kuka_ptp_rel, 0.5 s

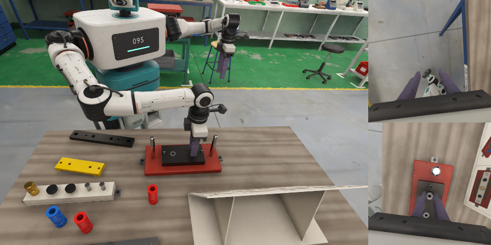R joints 81 8 -84 72 -100 91 9, 506 -4 64, 0 0 -100, 81 -58 0, 23. L joints 129 102 -109 131 -83 110 -95, 270 420 177, 0 0 -100, 81 -59 0, 60. Torso joints 392. Base. Camera 826 -398 643, -53 54 -66, 67 74 7

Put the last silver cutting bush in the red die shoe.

R: PTP_REL {A1 -0.36, A2 -0.04, A3 -0.23, A4 -0.17, A5 -0.26, A6 -0.37, A7 -0.10}
R: GRIP(38.5)
